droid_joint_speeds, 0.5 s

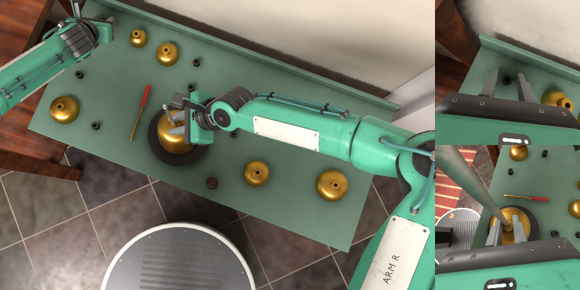R joints 87 26 -121 96 121 -26 -53, 542 14 145, -7 64 -77, 99 10 -1, 20. L joints 68 23 -107 48 52 -25 55, 840 256 23, 64 -4 -77, -6 -100 0, 36. Torso joints 692. Base. Camera 368 -99 1081, 14 1 -99, 9 -100 1

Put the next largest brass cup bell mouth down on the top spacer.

[-0.01, 0.00, 0.00, -0.01, -0.01, 0.00, -0.01, 0.65, -0.02, -0.02, 0.00, -0.04, 0.02, 0.02, -0.02, 1.00, 0.000, 0.000, 0.000, 0.000]
